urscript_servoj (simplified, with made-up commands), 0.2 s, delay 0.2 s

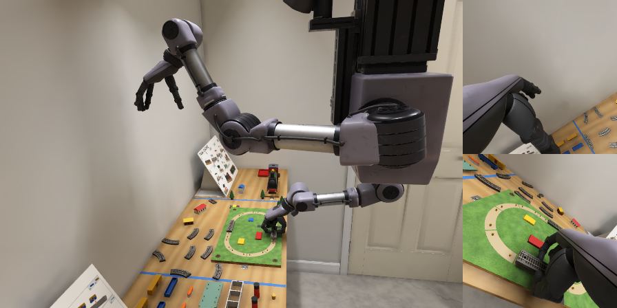R joints -31 3 113 -4 -45 11, 298 -298 883, 1 0 -100, 99 -12 1, 11, tips 15 27 108, 22 62 110, 5 45 64, -12 42 57, -28 40 52. L joints 80 -22 71 162 115 -172, 623 -33 1485, 0 0 -100, -100 0 0, 96, tips 15 12 123, 26 -105 124, 5 -106 125, -16 -106 122, -40 -102 103. Torso joints 790. Base. Camera 240 815 1606, 19 -93 -30, -98 -18 -5
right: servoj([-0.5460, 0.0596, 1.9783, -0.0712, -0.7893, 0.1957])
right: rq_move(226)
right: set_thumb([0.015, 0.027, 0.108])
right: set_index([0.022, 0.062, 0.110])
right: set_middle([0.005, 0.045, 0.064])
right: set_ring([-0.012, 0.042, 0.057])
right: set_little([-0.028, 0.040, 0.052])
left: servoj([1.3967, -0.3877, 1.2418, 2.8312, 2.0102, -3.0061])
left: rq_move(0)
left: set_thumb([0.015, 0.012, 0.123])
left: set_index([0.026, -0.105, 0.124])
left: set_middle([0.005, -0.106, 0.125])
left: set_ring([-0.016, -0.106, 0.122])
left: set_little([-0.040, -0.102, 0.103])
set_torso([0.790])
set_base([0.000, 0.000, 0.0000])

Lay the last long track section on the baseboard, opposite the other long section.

right: servoj([-0.5386, 0.0558, 1.9354, -0.0825, -0.7424, 0.2002])
right: rq_move(255)
right: set_thumb([0.015, 0.031, 0.108])
right: set_index([0.022, 0.057, 0.108])
right: set_ring([-0.011, 0.041, 0.058])
right: set_little([-0.027, 0.040, 0.052])
